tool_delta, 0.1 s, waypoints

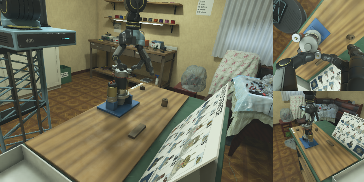R -13 205 751, 0 100 0, 98 0 17, 16, tips 0 -22 158, 30 100 175, 0 17 160, -30 101 174. Base. Camera 426, 4 38 92, 100 -10 0

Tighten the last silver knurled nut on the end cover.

R499499500500500553486t500505498i500498501m500492497r500495502 B500500500
